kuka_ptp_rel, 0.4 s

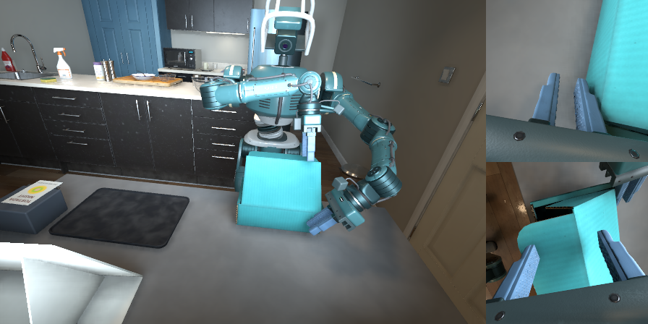R joints 93 5 -78 88 78 -93 -9, 469 75 193, 26 11 -96, 97 -1 26, 68. L joints 75 22 -78 46 116 -68 -74, 628 89 50, 5 -67 -74, -100 -6 -2, 18. Torso joints 337. Base. Camera 1108 -86 477, -89 -5 -46, -8 99 5

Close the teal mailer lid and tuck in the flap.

R: PTP_REL {A1 -3.00, A2 0.66, A3 -1.99, A4 2.16, A5 -2.65, A6 2.23, A7 1.10}
R: GRIP(67.8)
L: PTP_REL {A1 -0.01, A2 -0.06, A3 0.01, A4 -0.14, A5 0.02, A6 -0.04, A7 -0.08}
